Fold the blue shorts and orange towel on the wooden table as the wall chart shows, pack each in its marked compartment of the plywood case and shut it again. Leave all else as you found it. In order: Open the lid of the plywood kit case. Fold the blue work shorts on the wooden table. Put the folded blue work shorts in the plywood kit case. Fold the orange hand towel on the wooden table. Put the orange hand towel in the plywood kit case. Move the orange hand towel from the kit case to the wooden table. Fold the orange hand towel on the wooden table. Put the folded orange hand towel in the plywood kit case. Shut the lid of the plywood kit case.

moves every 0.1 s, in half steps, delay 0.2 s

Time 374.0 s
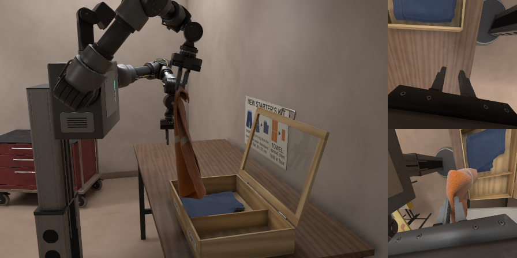C512 R484537582475597494594526523012e464460533 L470618686500600500400500495030e456525739

R467496431496500512500
R465494432496500512500
R463494433496500512500
R465496435496500512500
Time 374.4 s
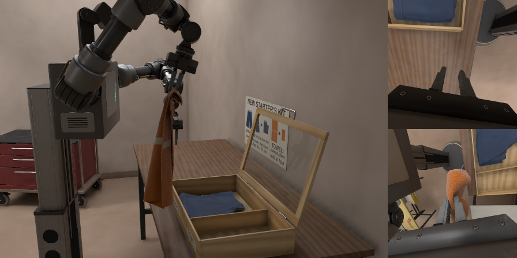C512 R478537569467594492592534522012e462459522 L471618686500600500400500495030e456525739

R466500433496500512500
R468504434496500512500
R467508436498500511500
R465512435498500511500
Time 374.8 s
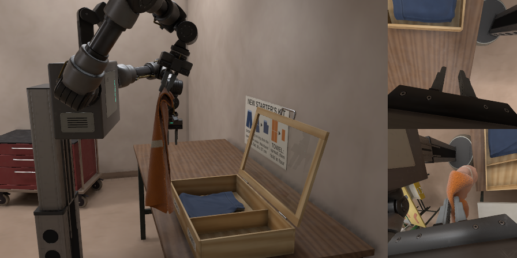C512 R471537555460591491589541521012e459459511 L470618686500600500400500495030e456525739

R463516433498500511500
R466516437498500511500e484506460
R469520442496500509500
R474528450496500509500
